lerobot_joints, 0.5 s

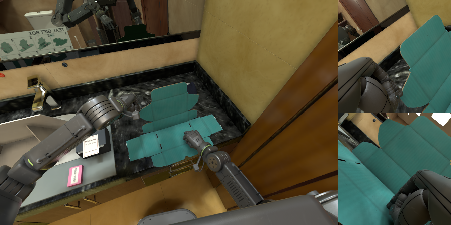R joints -17 19 -12 107 42 -16 -29, 450 -146 10, 52 23 -82, 75 33 57, 0, tips 18 37 67, 14 40 104, 5 36 63, -9 34 56, -18 32 50. L joints 43 35 -54 122 25 -73 59, 504 43 202, 16 -27 -95, -96 19 -21, 0, tips 18 -37 68, 15 -40 105, 5 -37 62, -8 -34 56, -19 -32 50. Torso joints 793. Base. Head -10 51. Camera 124 -12 638, 62 -11 -78, -17 -98 0
{"right_j1.pos": -17.1, "right_j2.pos": 19.2, "right_j3.pos": -11.6, "right_j4.pos": 107.3, "right_j5.pos": 42.2, "right_j6.pos": -16.1, "right_j7.pos": -29.1, "right_grip.pos": 0, "right_thumb_x.pos": 17.9, "right_thumb_y.pos": 37.3, "right_thumb_z.pos": 67.3, "right_index_x.pos": 14.5, "right_index_y.pos": 39.7, "right_index_z.pos": 104.4, "right_middle_x.pos": 5.2, "right_middle_y.pos": 36.3, "right_middle_z.pos": 62.7, "right_ring_x.pos": -8.6, "right_ring_y.pos": 34.1, "right_ring_z.pos": 56.0, "right_little_x.pos": -18.5, "right_little_y.pos": 32.3, "right_little_z.pos": 50.4, "left_j1.pos": 43.0, "left_j2.pos": 35.0, "left_j3.pos": -53.7, "left_j4.pos": 122.0, "left_j5.pos": 25.3, "left_j6.pos": -73.5, "left_j7.pos": 58.7, "left_grip.pos": 0, "left_thumb_x.pos": 17.7, "left_thumb_y.pos": -37.3, "left_thumb_z.pos": 67.6, "left_index_x.pos": 14.6, "left_index_y.pos": -40.5, "left_index_z.pos": 104.7, "left_middle_x.pos": 4.9, "left_middle_y.pos": -37.0, "left_middle_z.pos": 62.1, "left_ring_x.pos": -8.4, "left_ring_y.pos": -33.7, "left_ring_z.pos": 55.8, "left_little_x.pos": -18.6, "left_little_y.pos": -32.2, "left_little_z.pos": 49.9, "t1.pos": 793.4, "forward.pos": 0.0, "left.pos": 0.0, "turn_left.pos": 0.0, "pan.pos": -10.0, "tilt.pos": 51.1}

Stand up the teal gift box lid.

{"right_j1.pos": -16.6, "right_j2.pos": 19.3, "right_j3.pos": -12.3, "right_j4.pos": 105.5, "right_j5.pos": 42.3, "right_j6.pos": -15.8, "right_j7.pos": -29.4, "right_grip.pos": 0, "right_thumb_x.pos": 17.9, "right_thumb_y.pos": 37.4, "right_thumb_z.pos": 67.4, "right_index_x.pos": 20.1, "right_index_y.pos": 20.6, "right_index_z.pos": 94.1, "right_middle_x.pos": 5.2, "right_middle_y.pos": 36.2, "right_middle_z.pos": 62.7, "right_ring_x.pos": -8.7, "right_ring_y.pos": 34.1, "right_ring_z.pos": 55.9, "right_little_x.pos": -18.4, "right_little_y.pos": 32.3, "right_little_z.pos": 50.3, "left_j1.pos": 31.1, "left_j2.pos": 41.8, "left_j3.pos": -58.9, "left_j4.pos": 135.2, "left_j5.pos": 14.0, "left_j6.pos": -69.9, "left_j7.pos": 58.6, "left_grip.pos": 0, "left_thumb_x.pos": 17.8, "left_thumb_y.pos": -37.5, "left_thumb_z.pos": 68.0, "left_index_x.pos": 14.1, "left_index_y.pos": -40.4, "left_index_z.pos": 104.1, "left_middle_x.pos": 4.9, "left_middle_y.pos": -37.0, "left_middle_z.pos": 62.1, "left_ring_x.pos": -8.4, "left_ring_y.pos": -33.3, "left_ring_z.pos": 56.2, "left_little_x.pos": -18.6, "left_little_y.pos": -32.2, "left_little_z.pos": 49.8, "t1.pos": 792.5, "forward.pos": 0.1, "left.pos": -0.1, "turn_left.pos": 0.0, "pan.pos": -10.1, "tilt.pos": 51.1}
